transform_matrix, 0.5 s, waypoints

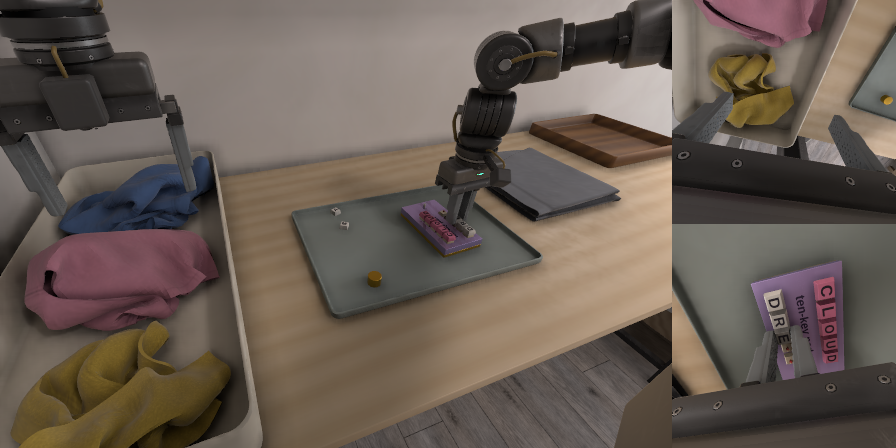R 398 -540 47, 1 0 -100, 38 92 0, 17. L 550 -35 252, 0 0 -100, -36 -93 0, 110. Camera 192 21 423, 56 -58 -59, -71 -70 1
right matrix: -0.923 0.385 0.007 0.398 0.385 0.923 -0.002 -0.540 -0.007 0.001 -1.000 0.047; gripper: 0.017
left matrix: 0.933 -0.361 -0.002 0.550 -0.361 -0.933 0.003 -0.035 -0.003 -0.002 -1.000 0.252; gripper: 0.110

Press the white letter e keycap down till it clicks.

right matrix: -0.923 0.385 0.003 0.396 0.385 0.923 0.005 -0.541 0.000 0.006 -1.000 0.046; gripper: 0.032
